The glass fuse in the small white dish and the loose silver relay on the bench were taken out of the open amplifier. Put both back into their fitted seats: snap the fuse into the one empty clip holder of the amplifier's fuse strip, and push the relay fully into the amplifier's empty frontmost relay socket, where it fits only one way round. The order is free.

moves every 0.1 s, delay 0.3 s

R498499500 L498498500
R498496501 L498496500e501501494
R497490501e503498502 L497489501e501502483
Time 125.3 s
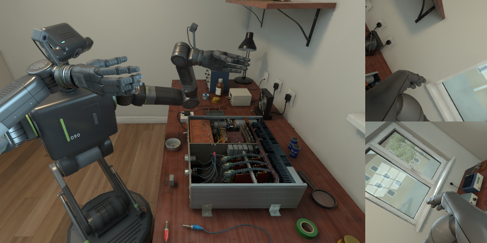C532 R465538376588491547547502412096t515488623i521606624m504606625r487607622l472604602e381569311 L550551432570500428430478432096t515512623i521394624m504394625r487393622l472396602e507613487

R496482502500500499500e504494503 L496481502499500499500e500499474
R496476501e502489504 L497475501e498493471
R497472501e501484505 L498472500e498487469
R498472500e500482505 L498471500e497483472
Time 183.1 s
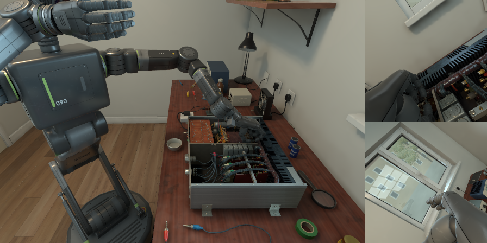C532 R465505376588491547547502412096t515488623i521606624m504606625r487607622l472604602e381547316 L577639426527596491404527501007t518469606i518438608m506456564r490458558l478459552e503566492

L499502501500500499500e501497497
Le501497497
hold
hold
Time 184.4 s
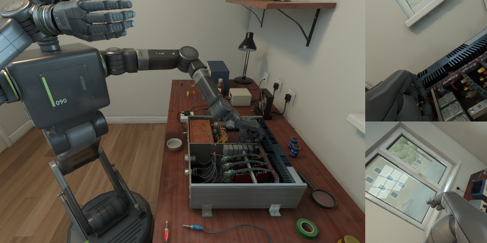C532 R466506376588492547547502412096t515488623i521606624m504606625r487607622l472604602e381547316 L577640426528596492404528500007t518469606i518438608m506456564r490458558l478459552e503565491

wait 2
Lt500499500i500503499
Lt500500501i500501500
Lt500501500i500499500
Lt500502500i500498500
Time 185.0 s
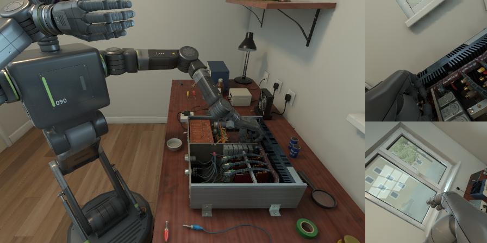C532 R465505376588491547547502412096t515488623i521606624m504606625r487607622l472604602e381547316 L577640426528596492404528500007t518469606i518438608m506456564r490458558l478459552e503565491

Lt500503500i500497499
Lt500504500i500497500
Lt500502500i500497500m500500501r500500501l500500501
hold
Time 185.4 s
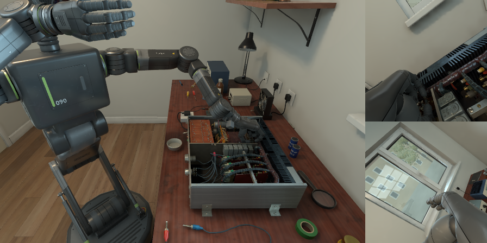C532 R465505376588491547547502412096t515488623i521606624m504606625r487607622l472604602e381547316 L577640426528596492404528500009t518470606i518437608m506456564r490458558l478459552e503565491

L499496500t500501500
L499492500
L499488500500500501500m500500501r500500501l500501501
L498488501501500503500m500501505r500502503
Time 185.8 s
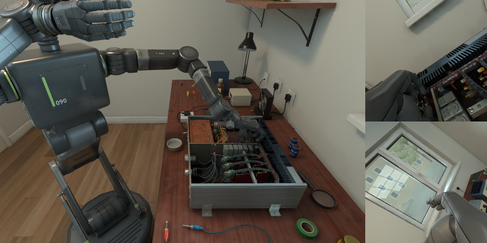C532 R465505376588491547547502412096t515488623i521606624m504606625r487607622l472604602e381547316 L577640426528596492404528500013t518472606i518433608m506456565r490459558l478459553e503565491

L497487501502499506500i499500500m500500506r500502503l500500502
L497485501503499511500m500500506r500502503l500500502
L496482501503499514500m500500504r500500502
L495482502504500516500t500499500r500500502l500500502
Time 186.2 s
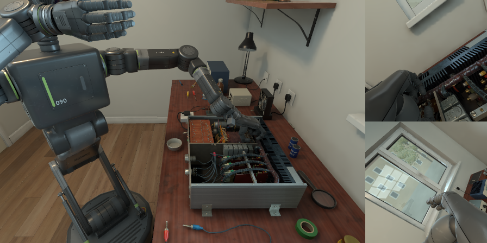C532 R465505376588491547547502412096t515488623i521606624m504606625r487607622l472604602e381547316 L577637426526596492403526500014t518473606i518433608m506456567r490459560l478460554e503564492

L495483502504500515500r500499503l501501504
L496486501503500512500m500500501
L497491500502500507500
L498495500501500503500
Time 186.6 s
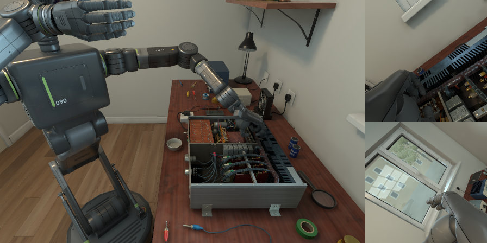C532 R465505376588491547547502412096t515488623i521606624m504606625r487607622l472604602e381547316 L575632427508600497400508500014t518473606i517433608m506456573r490461563l478460556e504560491

hold
hold
hold
Lt512495503i500494503m500501504r500500502
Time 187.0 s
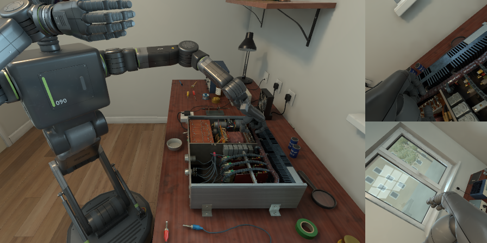C532 R465506376588491547547502412096t515488623i521606624m504606625r487607622l472604602e381547316 L573628427497600500400497500013t518472606i517433608m506456574r490460565l479461559e504558489

Lt535477500i497466509m498491530r499500516l500501506
Lt545459489i502439499m497449551r496474548l496493530
Lt534446475i509439486m498404530r493423546l486458543
Lt506446467i509466485m500407497r493403514l478425522
Lt489462475i507487490m502447479r497429486l486428494
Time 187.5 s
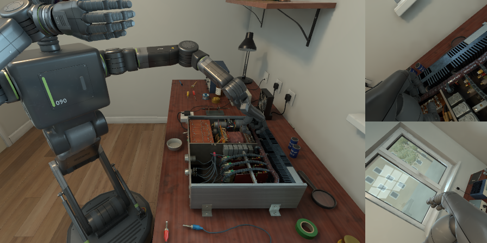C532 R465505376588491547547502412096t515488623i521606624m504606625r487607622l472604602e381547316 L573628427497600500400497500012t534466610i516421614m506457585r490461571l479461561e504558489

Lt491483486i503494494l496469489
Lt494499501i499506506m500500499r500492492l500492493
Lt497514511i492537525m499542518r500520512l501506504
Lt490528515i491571528m500588503r503571513l506536512
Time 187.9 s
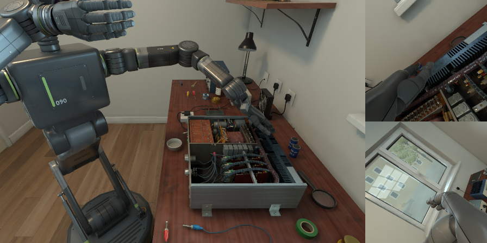C532 R465505376588491547547502412096t515488623i521606624m504606625r487607622l472604602e381547316 L574628427497600500400497500028t564401576i524362602m504355610r483366608l459391597e504558489

Lt479539509i495575515m502592465r507594478l515570494
Lt468543496i500553500m503555454r506569452l516565465
Lt476531494r504526455l504535461
Lt486518497i500509497l504507477
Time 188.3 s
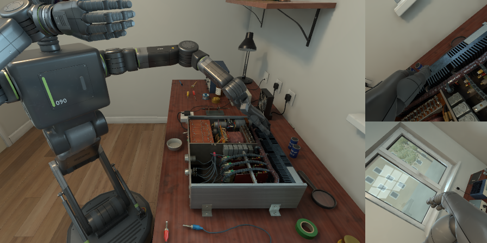C532 R465505376588491547547502412096t515488623i521606624m504606625r487607622l472604602e381547316 L573628427497600500400497500000t554411585i518397625m503402625r484391619l461397600e504558489

Lt495505498i500503499m500500494r500500493l504500494
L499499500t497502498i500502500l502499495
L502505499500500502500
L506511498500500504500
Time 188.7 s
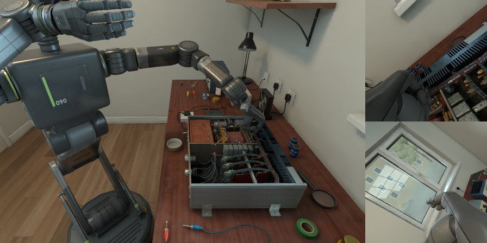C532 R465505376588491547547502412096t515488623i521606624m504606625r487607622l472604602e381547316 L573628427497600500400497500000t524454583i517450625m506457579r490460569l476462564e504558489

L508514497500499505500
L507514497500499505500
L503510499
L500507500
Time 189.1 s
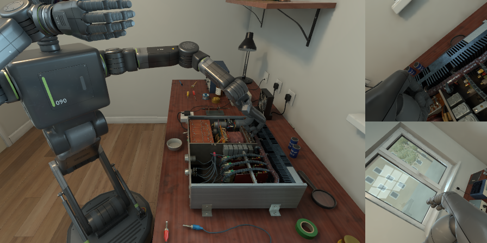C532 R465505376588491547547502412096t515488623i521606624m504606625r487607622l472604602e381547316 L575630427494600500400494500000t521455581i517452625m506456575r490460566l478461560e505559487

L498504500
L498504500
L498505501
L499506501
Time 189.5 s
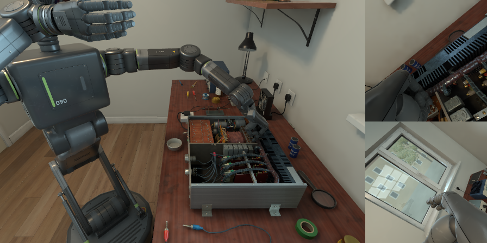C532 R466506376588492547547502412096t515488623i521606624m504606625r487607622l472604602e381547316 L577635426489599500401489499000t521456581i517452625m506456575r490460566l478461559e506562483

L498508501
L498509501i499497501
L497509501501500501500i499496501
L497511501i499495502
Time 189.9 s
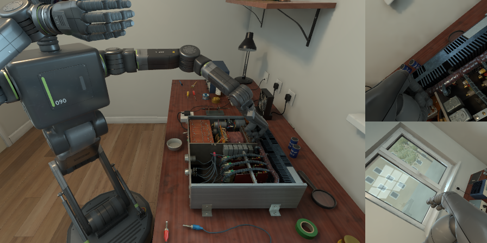C532 R465505376588491547547502412096t515488623i521606624m504606625r487607622l472604602e381547316 L577636426490599499401490499000t521456581i518454624m506456575r490460566l478461559e506562482

L497512501i499495502
L497513501i499495502
L496513501i499493502
Li498491503
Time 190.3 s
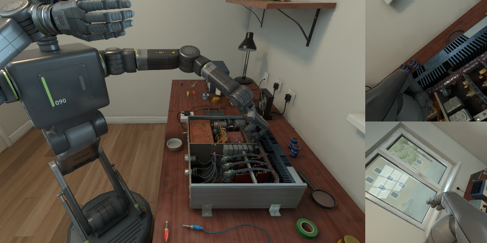C532 R465505376588491547547502412096t515488623i521606624m504606625r487607622l472604602e381547316 L577637426490599499401490499000t521456580i518456623m506456575r490460566l478461559e506563481

L496506502i498492503
L497501502e500495500
L498497502i498489503e499494502
L498492503
